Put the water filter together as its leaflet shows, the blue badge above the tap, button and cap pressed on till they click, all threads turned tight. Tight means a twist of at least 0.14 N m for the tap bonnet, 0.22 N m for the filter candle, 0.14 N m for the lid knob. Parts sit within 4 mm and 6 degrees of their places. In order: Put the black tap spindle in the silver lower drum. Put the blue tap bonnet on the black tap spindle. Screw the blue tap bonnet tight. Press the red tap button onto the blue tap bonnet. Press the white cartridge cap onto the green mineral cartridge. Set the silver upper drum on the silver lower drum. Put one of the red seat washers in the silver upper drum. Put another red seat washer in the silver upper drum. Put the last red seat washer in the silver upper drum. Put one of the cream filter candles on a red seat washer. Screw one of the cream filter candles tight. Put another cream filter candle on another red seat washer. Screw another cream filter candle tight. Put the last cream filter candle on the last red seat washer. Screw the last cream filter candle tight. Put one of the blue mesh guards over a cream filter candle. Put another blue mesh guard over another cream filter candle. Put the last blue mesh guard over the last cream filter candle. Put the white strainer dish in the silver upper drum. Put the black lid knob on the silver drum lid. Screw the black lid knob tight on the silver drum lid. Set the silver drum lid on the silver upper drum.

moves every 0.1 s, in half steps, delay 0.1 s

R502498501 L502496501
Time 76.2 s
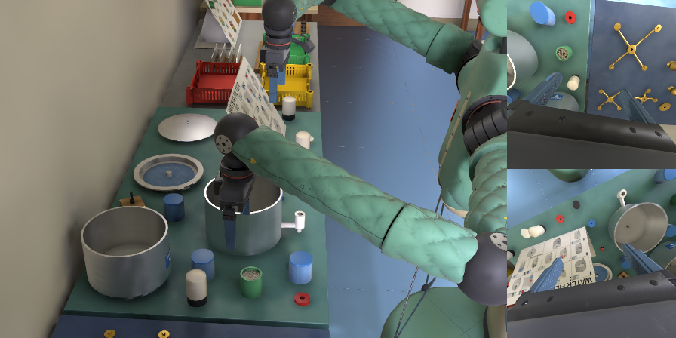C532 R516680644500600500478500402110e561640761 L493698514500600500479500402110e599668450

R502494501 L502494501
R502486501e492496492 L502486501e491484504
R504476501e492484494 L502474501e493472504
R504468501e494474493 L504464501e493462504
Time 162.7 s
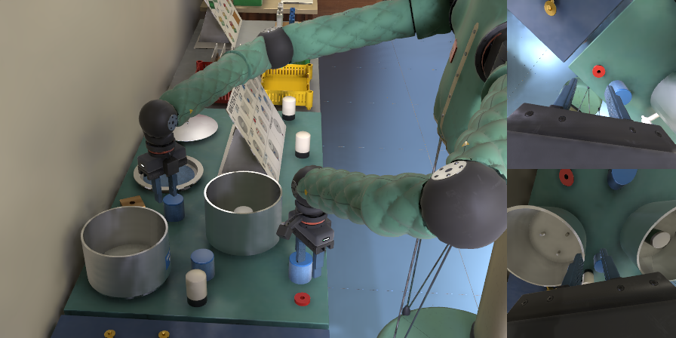C532 R444722576501600501574499567032e517661680 L531739530501600499449501586052e572622429

R501538502 L498588513e457552530
L502564506e486556510
L502534499e495536506
L502510499e497516503
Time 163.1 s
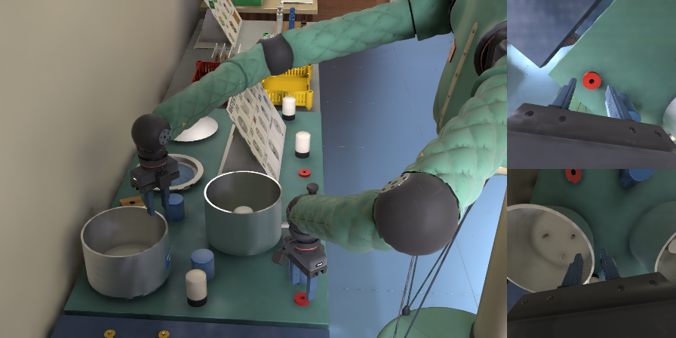C532 R441729574500600500574500567032e518664676 L530759534500600500449501586055e562632435

hold
hold
R501498504
hold
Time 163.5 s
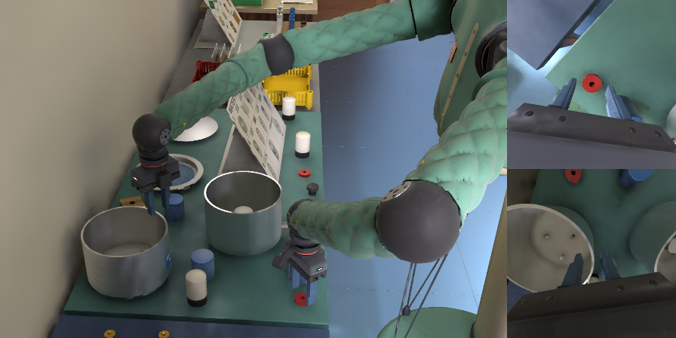C532 R442729574500600500574500567032e518664676 L530760533500600500449500586055e562634435

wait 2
L502498501
hold
L502498499
L502498499
hold
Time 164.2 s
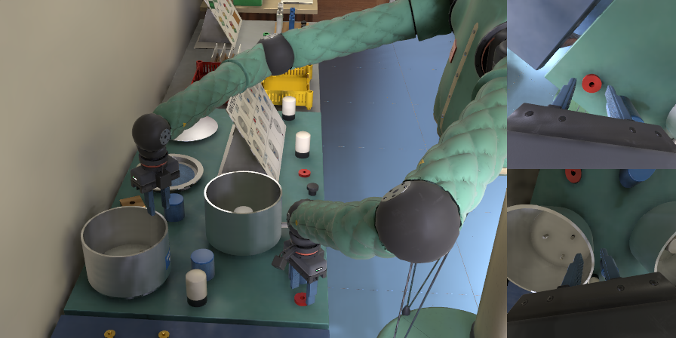C532 R442729575500600500574500567032e518664676 L530760533500600500449500586055e562634435

hold
R502498501
R502502501
R502506501
R503508503
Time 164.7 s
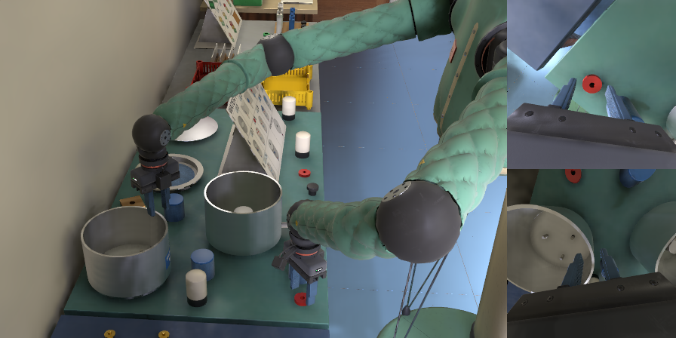C532 R442729575500600500574500567032e518664676 L530761533500600500449500586055e562634435

R503508503
R503510503
R502508501
R502508501
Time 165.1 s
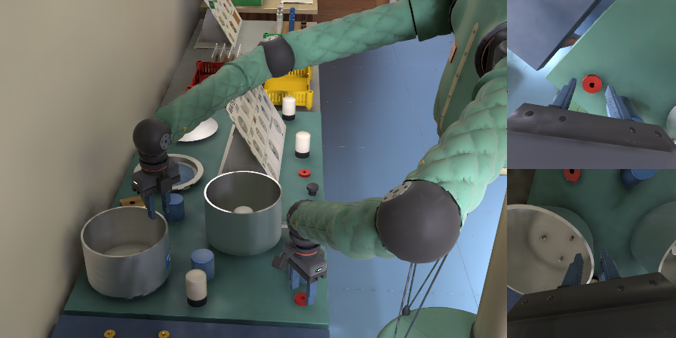C532 R442732575500600500574500567032e518665676 L529761533500600500449500586055e562634435

R502504501
hold
hold
R501518502
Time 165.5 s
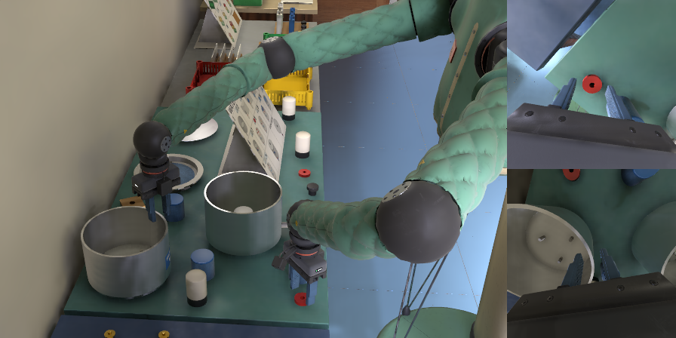C532 R442734575500600500574500567032e519666676 L529761533500600500449500586055e562634435

R501538502
R502546501500498500500
R502540501
R502532501
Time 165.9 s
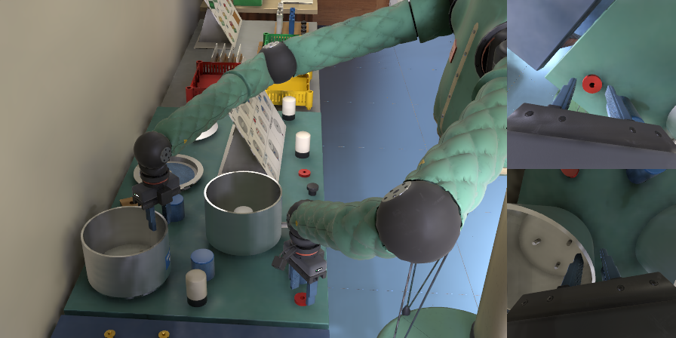C532 R441742575500600500573500568032e519669674 L529761533500600500449500586055e562634435

R502522501
R502508501499500502500
hold
hold
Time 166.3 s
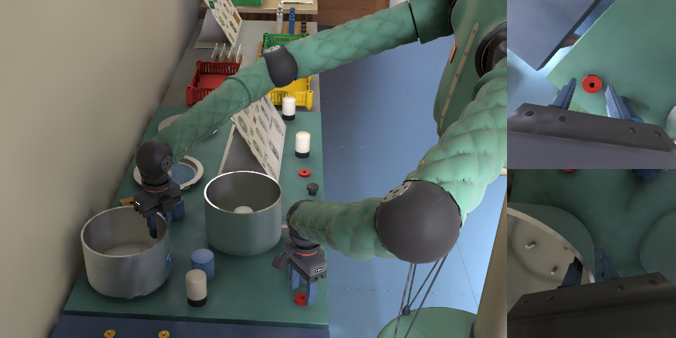C532 R441746575500600500573501568032e520672673 L529761533500600500449500586055e562634435

hold
R502496501500500500468
hold
hold
hold
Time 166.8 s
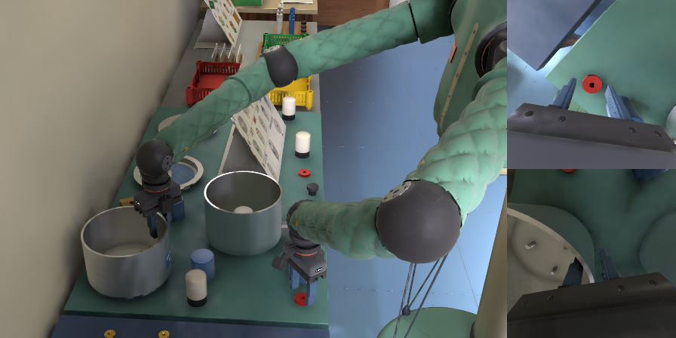C532 R441746575500600500573500568031e520672674 L529761533500600500449500586055e562634435

hold
hold
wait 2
R503466503
R508434506
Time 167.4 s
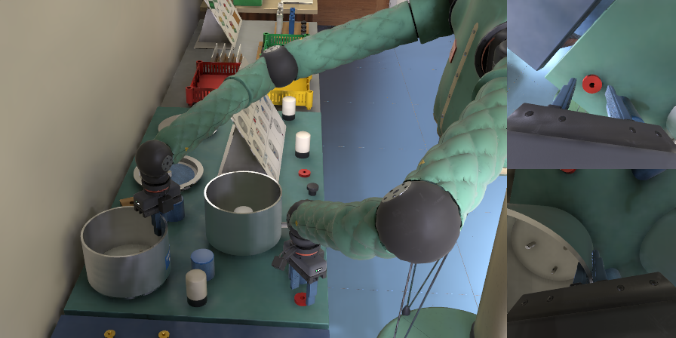C532 R441746575500600500574500568006e520672674 L529761533500600500449500586055e562634435

R524410510
R543402518
R552404526497498503500
R556408525
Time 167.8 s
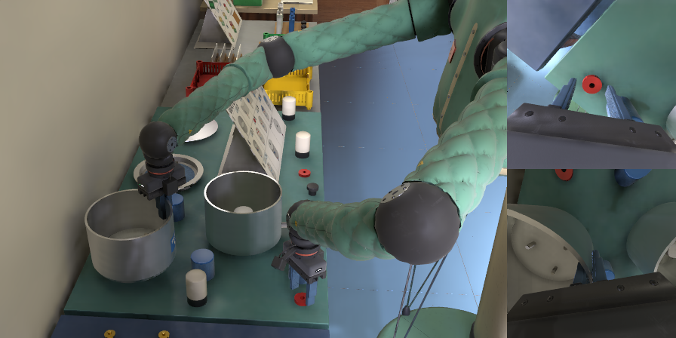C532 R445735577501600501573498568006e519666681 L529761533500600500449500586055e562634435

R558416524497498503500
R558414526497498503500
R563422527
R572430530496498501500
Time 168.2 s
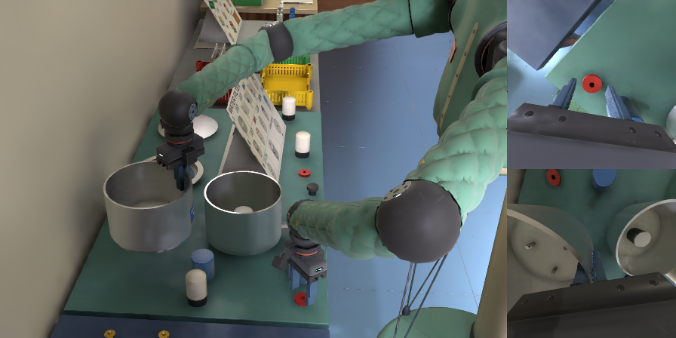C532 R457717582500600502572499569006e519660693 L530760533500600500449500586055e562634435

R577446535
R584460542497498503500
R588482542497498503500
R583496540
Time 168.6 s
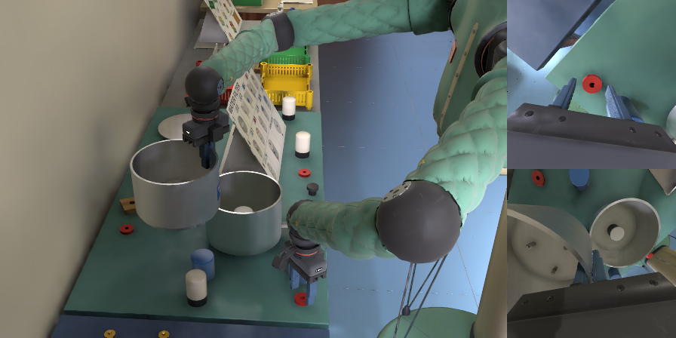C532 R475705590501600502571498570006e522657707 L530761533500600500449500586055e562634435

R568504532496498501500
R551504524
R529500514
hold
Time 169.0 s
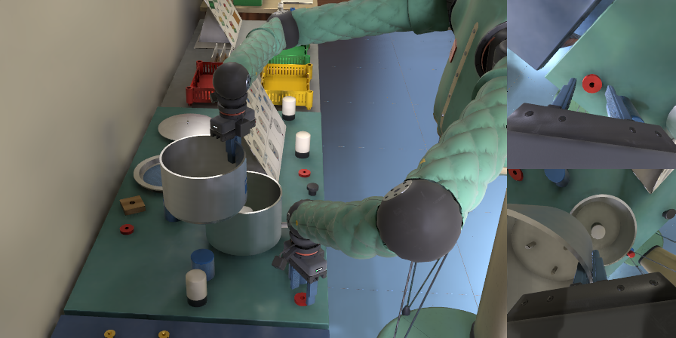C532 R488706597501600501570498571006e526660717 L530760533500600500449500586055e562634435

hold
R500494500495500506500
hold
R502492501
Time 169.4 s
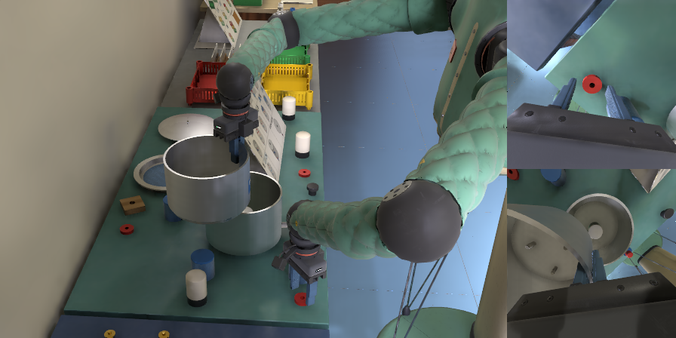C532 R490706597502600501570498571006e527660717 L529761533500600500449500586055e562634435

R502492501495500504500
hold
R502492501495500506500
hold
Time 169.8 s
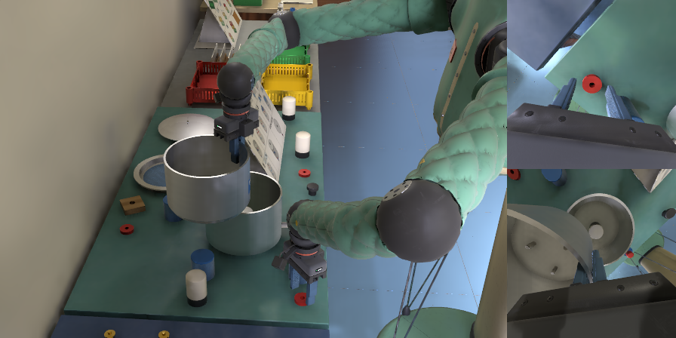C532 R490707598501600500570499571006e527661718 L529761533500600500449500586055e562634435

hold
hold
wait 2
R522496523
R544500543
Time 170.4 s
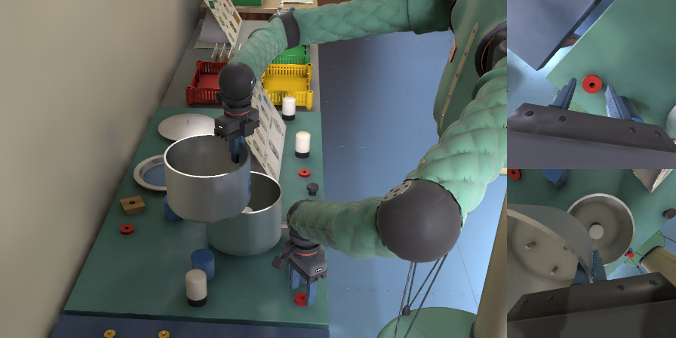C532 R490706598500600500570500571006e527661718 L529761533500600500449500586055e562634435

R557504558
R560504559e532504557
R560506561
R557506558
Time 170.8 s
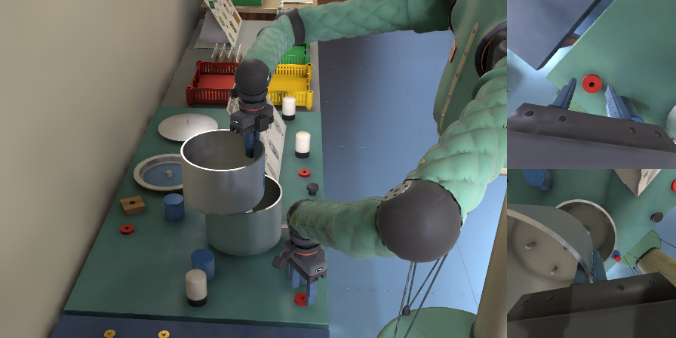C532 R499708607499600500570500571006e533662730 L530760533500600500449500586055e562634435

R547508546
R532508530
R517504514
hold
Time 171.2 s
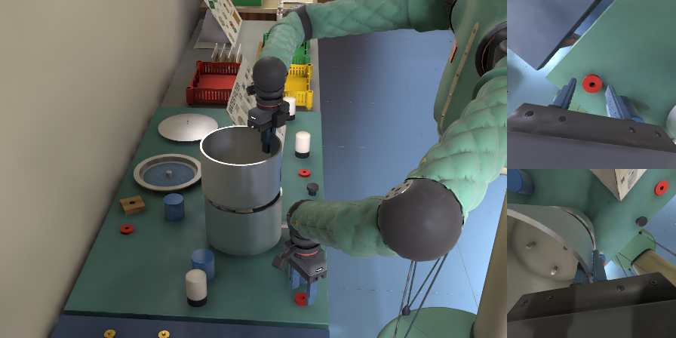C532 R510711618500600500570500571006e540663740 L530760533500600500449500586055e563634435

R502494499495500504500
hold
hold
hold
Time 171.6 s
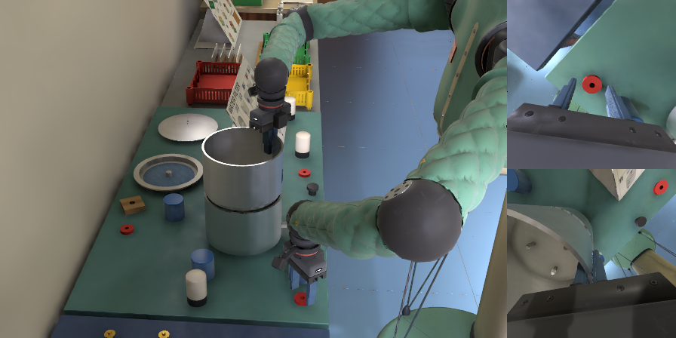C532 R511712619500600500570500571006e541664741 L529761533500600500449500586055e562634435

R501496502497500503500
R501502502
R502504501
R502504501
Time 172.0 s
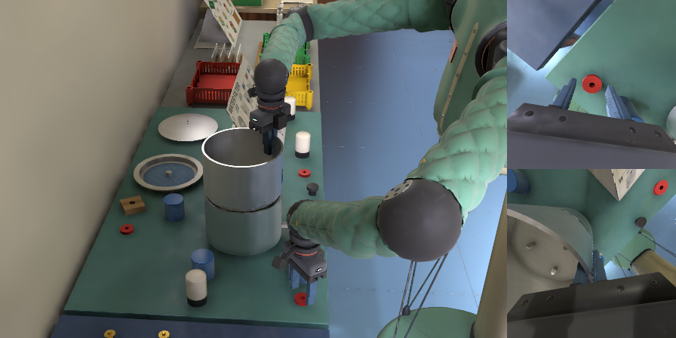C532 R511713619500600500570500571006e541664741 L529761533500600500449500586055e562634435

R502504501
R502504501
R502504499
R500502500
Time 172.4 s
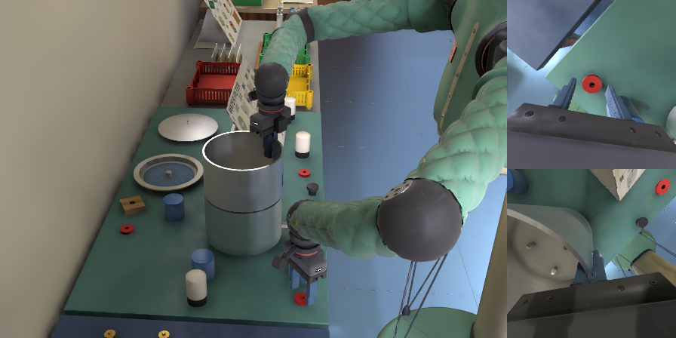C532 R511715619500600500570500571006e542665741 L530761533500600500449500586055e562634435

hold
hold
L501500502
L501504504
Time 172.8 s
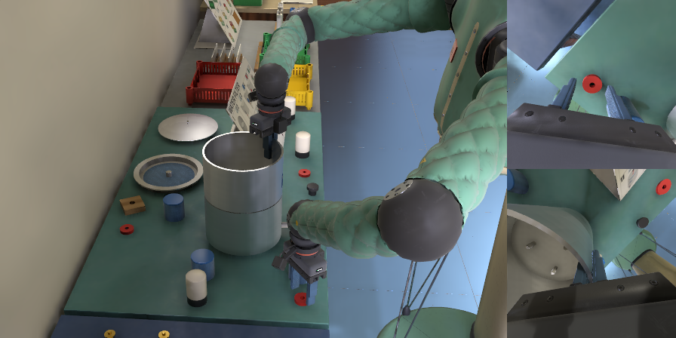C532 R511716619500600500570500571006e542665741 L530761533500600500449500586055e562634435

L503506503e494514506
L503508503e499520502
L502510501e499520502
L501508502e497516503
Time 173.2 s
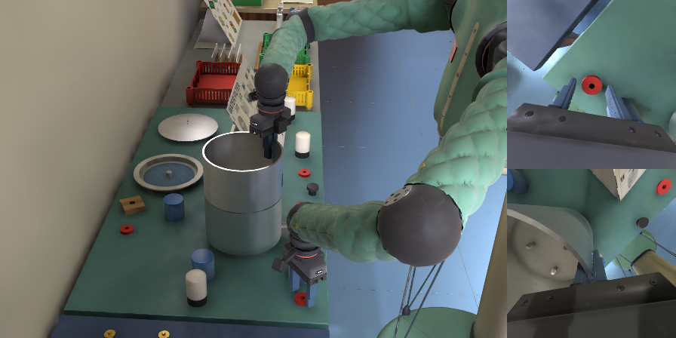C532 R511716619500600500570500571006e542665741 L530762534500600500449500586055e563636435

L502508501e497514503
L502504501e495512506
L502500501
hold
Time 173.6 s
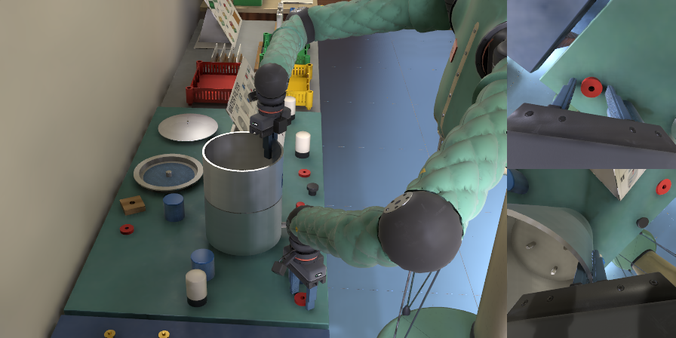C532 R511716619500600500570500571006e542665741 L530765534500600500449500586055e563639435

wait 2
R502496501 L502496501500500500460
R502498501500500500518 L502496501500500500460
L502498501500500500460
L502498501500500500460
L501498502500500500465
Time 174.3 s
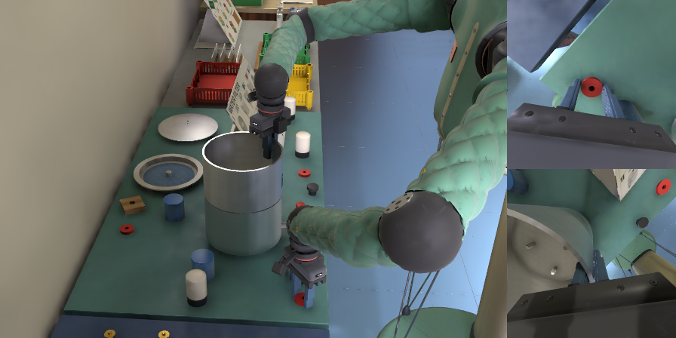C532 R511716619500600500570500571020e542665741 L530765534500600500449500586035e563639435

hold
hold
hold
R502496501
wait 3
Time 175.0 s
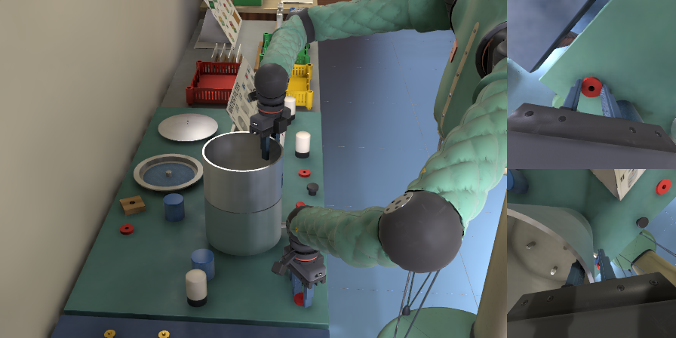C532 R511716619500600500570500571024e542665741 L530765534500600500449500586034e563639435

R501464502 L501464502e514504492
R501428502 L497428505e526498484
R506400505 L489402514500504500500e514478490
R513396515 L481390527500508500500e492460500
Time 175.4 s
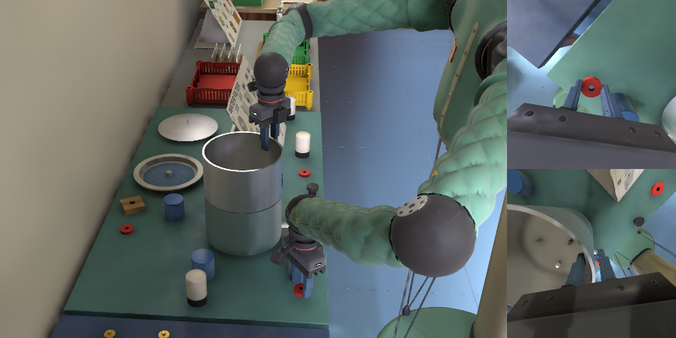C532 R511708619500600500570500571024e540662741 L529758534500600500449500586034e567638432

R531434553 L470382540500510500500
R549490587501502498504 L465386550499512498500
R554540601 L466390559499514498500
R546568590500500500513e578520577 L466394559500514500500e450456534
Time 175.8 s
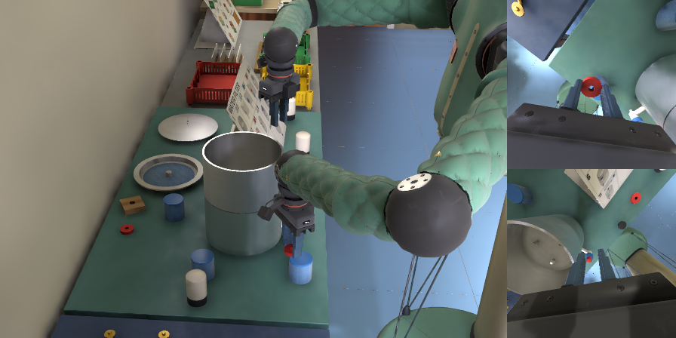C532 R518697632500600500571500571027e546655751 L522731543500600500456500590034e564630433

R544584583e580522570 L465396559500512500500e449454538
R543586579500500500508 L464394559500512500500e446456543
R540584578 L464400561500512500500e445454546
R541586582500500500508 L460400568500514500500
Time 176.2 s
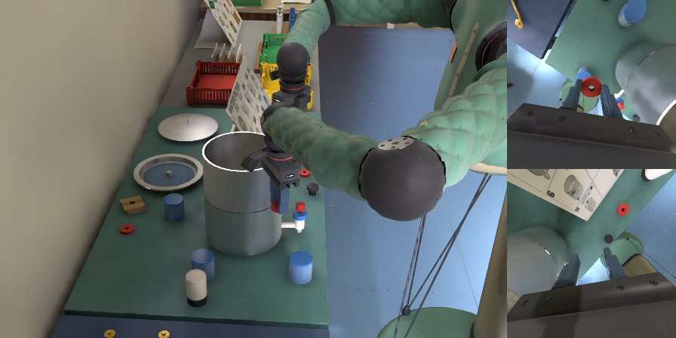C532 R527715649500600500571500571045e563660767 L514709556500600500465500594034e556620440

R541586580 L457416578500516500500
R540590578 L452438590500516500500
R538588578 L445466600500518500500e415482593
R537586574 L443498601500518500500e416496601
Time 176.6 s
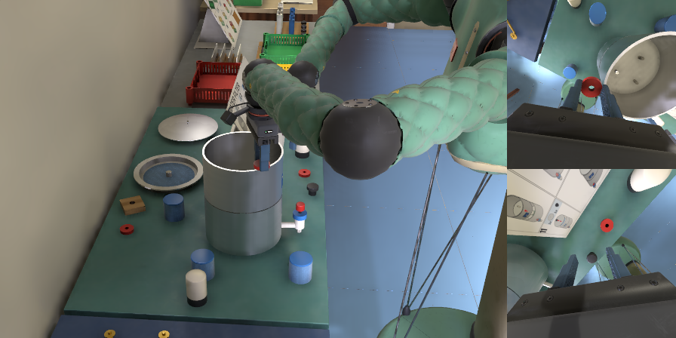C532 R535732664500600500571500571053e583663780 L505694571500600500475500597034e542611453

R529592556 L441532595500518500500e420518602
R517590528 L447558581501518502500e434532591
R507578510 L453576566502518501500e444546584
R504556501e492520488 L461580549502514501500e458550567
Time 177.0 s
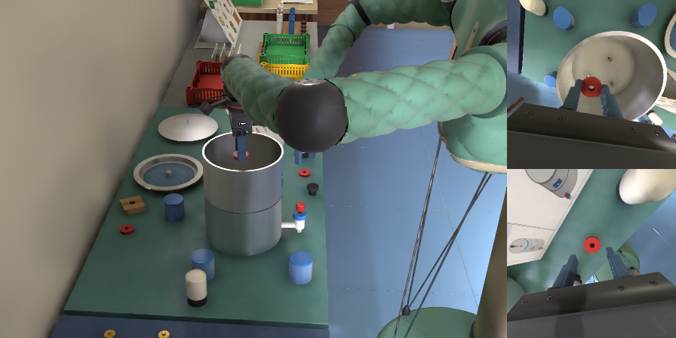C532 R540752676500600500571500571053e595666785 L493699591501600499488501599034e526613474

R503528497e491510490 L471570534501512502500
R503506497 L482552522501508502500
L492524509501504502500
L500506500
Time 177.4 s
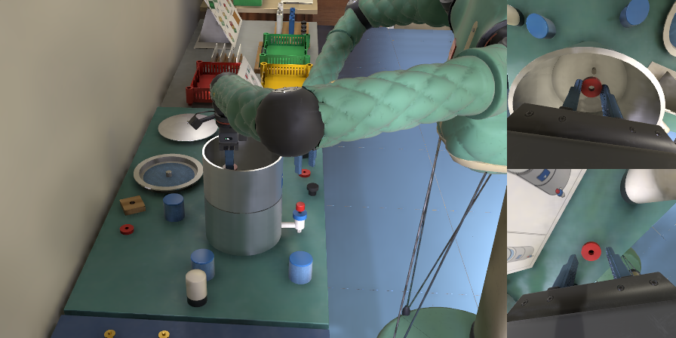C532 R541760677500600500571500571053e595668784 L485715601501600500498500600034e519620485

hold
hold
hold
hold
hold
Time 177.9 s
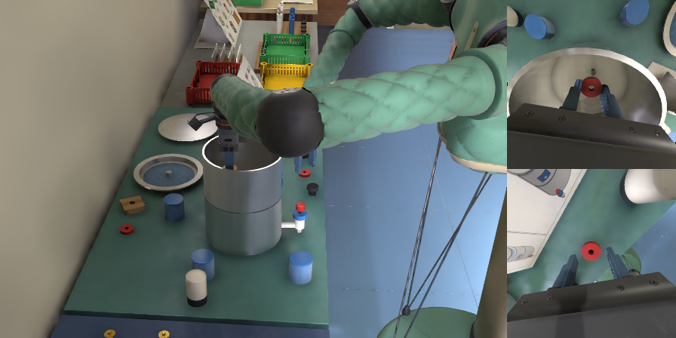C532 R541760677500600500571500571053e595668784 L485715601500600500498500600034e518621485

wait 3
R501498496 L503496495
hold
L501496496
hold
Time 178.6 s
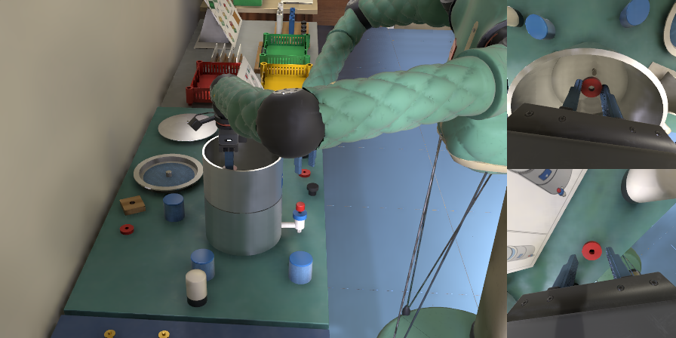C532 R540760676500600500571500571053e595668784 L485715600500600500498500600034e519621485

hold
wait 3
L492516500
L482536503502502501500
R501498498 L487538504
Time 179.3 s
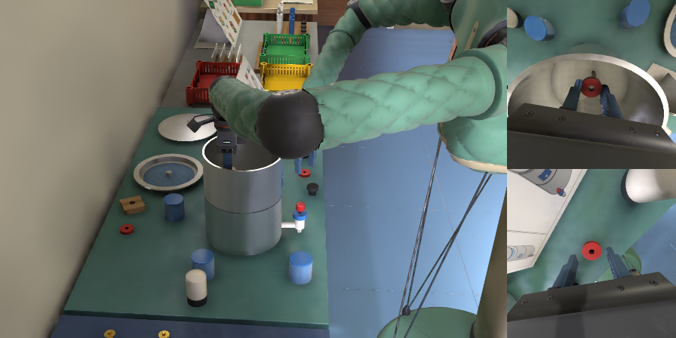C532 R541760677500600500571500571053e595668784 L484718601501600500498500600034e518622485

L496530501
L499526498
L501528498
L503528497e494520514
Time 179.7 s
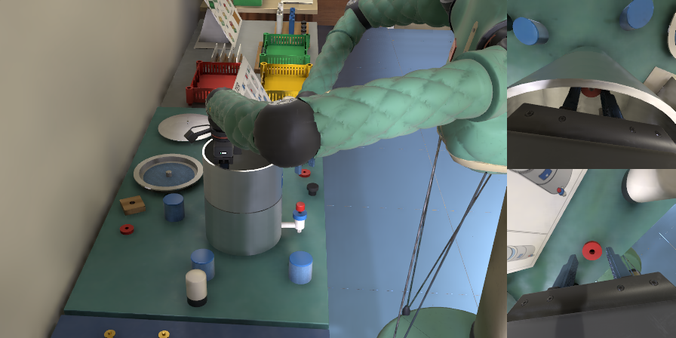C532 R540760676500600500571500571053e595668784 L482725601500600501499499600034e518627487

L504524499e494514514
L502514499
hold
hold
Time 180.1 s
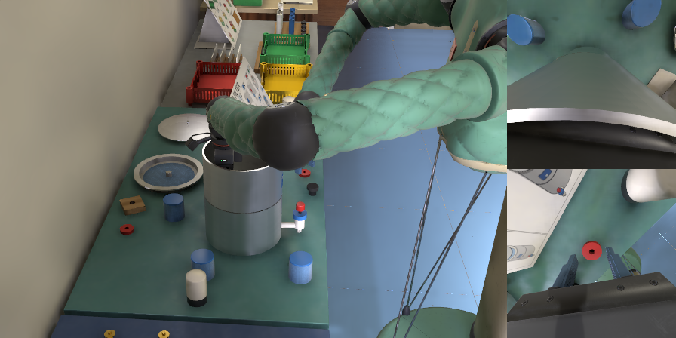C532 R540760676500600500571500571053e595668784 L482730601500600500499500600034e517629488

hold
R502502499
R502506501
R502508501502498499500
R501508502
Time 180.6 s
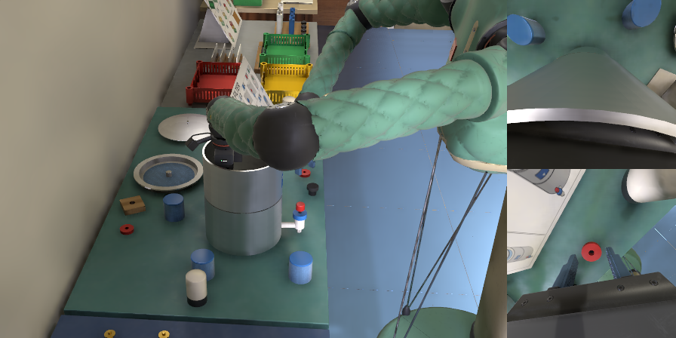C532 R541762677500600500571500571053e595669784 L482730601500600501499499600034e517629488

R500508500
R502508499
R503508497
hold
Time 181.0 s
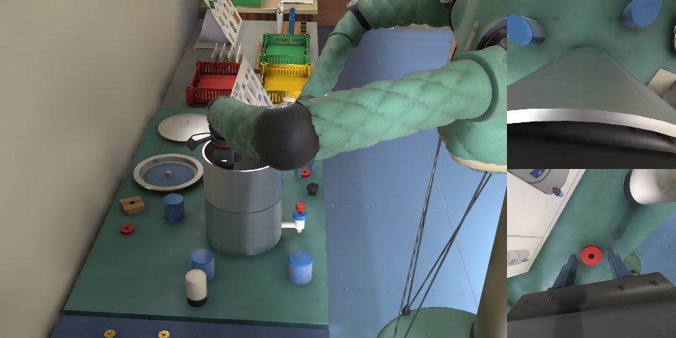C532 R540764677500600501570499571053e595670783 L482730601500600501499499600034e517629488

hold
R502498499500500500460 L501496498500500500513
R502498499500500500460
R502498499500500500460
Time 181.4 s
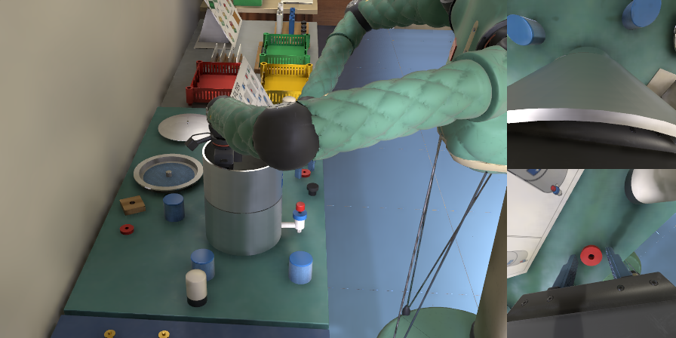C532 R541765677500600500570499571052e595670783 L482730601500600500499500600034e517629488

R502496499500500500460
R501496498500500500490
R501498498500500500490
R501498498500500500490
hold
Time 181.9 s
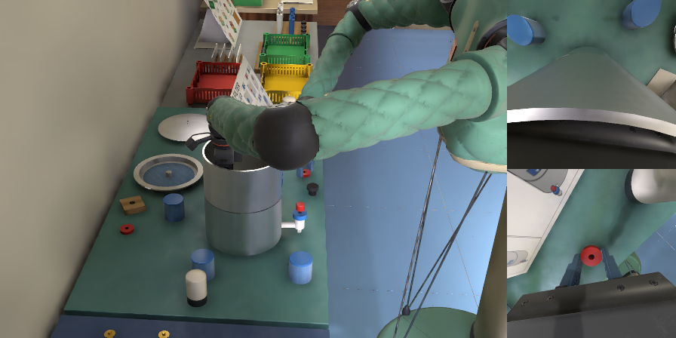C532 R541765677500600500570499571036e595670783 L482730601500600500499500600047e517629488

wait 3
R498460494500496500500 L502464499
R494422487500490500500 L502428499
R481398466501476502500e458472492 L503396497e502452493
R471392446502462499500e430474477 L504384493e505444490
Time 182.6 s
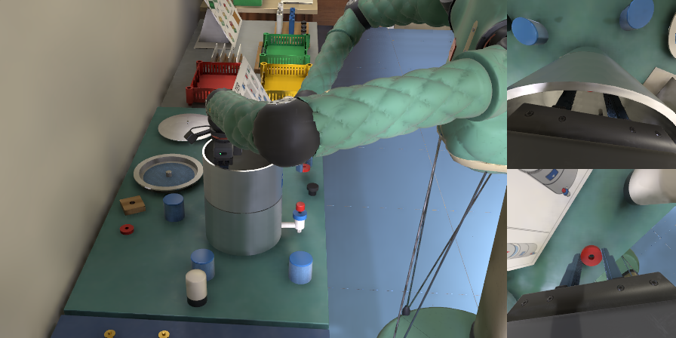C532 R539757676500600500568500574036e594667784 L482722602500600501499499600047e518625487

R461388432502450499500e416476463 L494378479e514444483
R457390425500446500500e410474456 L486388460e519452471
R457394425500446500500 L470422430e529472451
R459392427500446500500 L457454405e535488443
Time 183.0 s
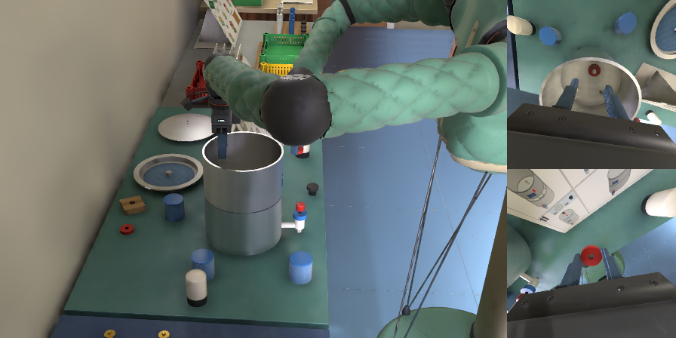C532 R533737665500600501544500590036e579661778 L481701599500600500499499600047e521613481

R458390425500446500500 L447488388e535506443
R457396425500446500500 L446510389e531518451
R453396422500444500500 L445526389e527524458
R452406418499442498500 L447536393e523528466
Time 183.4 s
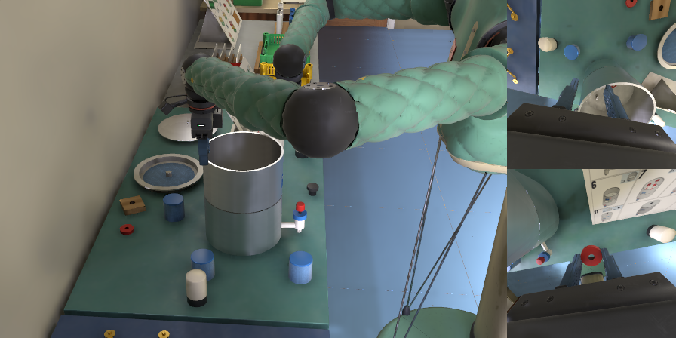C532 R522711647499600500500500600036e560653767 L470694576500600501499499600047e530612467

R446418410500436500500 L447542395e520530471
R441438403500432500500 L450544398e518530476
R440474397500430500500 L452548397e513534481
R441514403500430500500 L453548401e512534484
